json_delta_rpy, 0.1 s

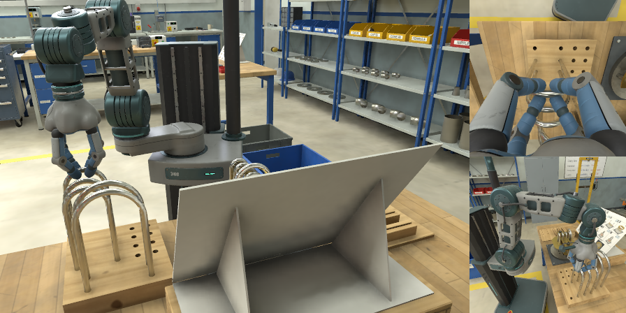R 487 -155 232, 0 0 -100, 39 92 0, 16, tips 0 -17 156, 17 0 156, 0 18 157, -18 0 157. Base. Camera 1240 204 561, -93 -3 -37, -2 100 -2

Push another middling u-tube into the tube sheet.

{"arm": {"position": {"x": 0.1, "y": -0.1, "z": 14.7}, "grip": 0.00}}
